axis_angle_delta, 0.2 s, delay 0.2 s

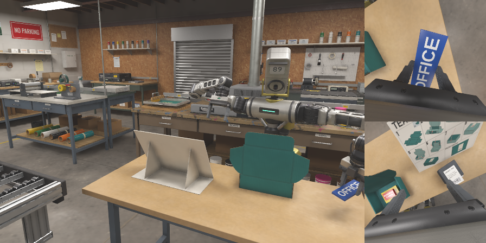R 355 -200 326, 37 -1 -93, 0 -100 1, 103. L 354 467 122, -16 -13 -98, 32 93 -18, 54. Base. Camera 1544 565 638, -74 -63 -23, -65 76 0

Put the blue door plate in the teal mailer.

right position: 0.0 0.0 0.0
left position: -6.5 -6.5 3.7; rotation: -0.25 0.02 -0.97 16.8; gripper: 4.4
